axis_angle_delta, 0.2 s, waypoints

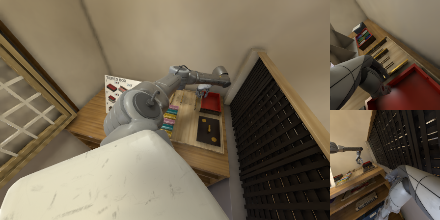R 139 -165 56, 0 85 -52, 99 8 14, 104, tips 9 -10 133, 25 112 135, 6 113 135, -11 113 131. L 666 559 89, 17 -17 -97, 69 -69 24, 20, tips 16 -33 135, 26 -69 136, 7 -69 135, -11 -43 71. Base. Head 64 48. Camera 87 73 694, 29 60 -75, 90 -43 0

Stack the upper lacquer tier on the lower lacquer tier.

right position: 0.0 0.0 0.0; thumb: 0.0 0.0 0.0; index: 0.0 0.0 0.0; middle: 0.0 0.0 0.0; ring: 0.0 0.0 0.0
left position: 0.0 -0.2 -2.0; rotation: -0.12 0.09 -0.99 0.5; thumb: 0.0 0.0 0.0; middle: -0.1 0.0 0.0; ring: 0.0 0.0 0.0
base: 0.0 0.0 0.0
